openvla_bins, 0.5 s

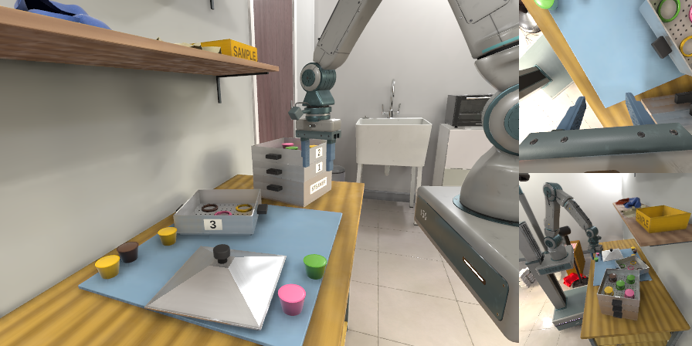R 157 -24 774, 5 96 27, -72 -15 67, 63. Camera 382, -4 -96 -27

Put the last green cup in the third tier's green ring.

111 188 53 128 138 131 146
